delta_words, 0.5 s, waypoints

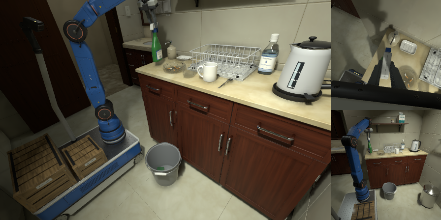R -92 106 1276, 16 93 32, 90 0 -44, 24. Camera 1241, -5 55 83, 100 9 0

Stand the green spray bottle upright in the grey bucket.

R left 28 up 40 near 68 tipaway 0 close 10
